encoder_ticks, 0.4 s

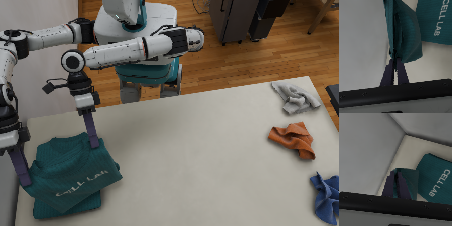R joints 124 29 -105 59 -77 66 87, 710 -212 1157, 65 17 -74, -60 -48 -64, 10. L joints 134 -8 -105 62 -84 88 8, 573 -41 1157, 64 17 -75, -60 -48 -63, 9. Torso joints 278. Base. Camera 807 242 1871, -45 -7 -89, -12 99 -2
3457,2384,853,2717,1175,2802,3034,10,3573,1962,859,2754,1095,3044,2140,9,278,0,0,2048

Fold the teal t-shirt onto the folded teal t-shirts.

3445,2416,820,2731,1099,2714,3150,6,3519,1955,836,2712,1010,2909,2029,5,278,0,0,2048
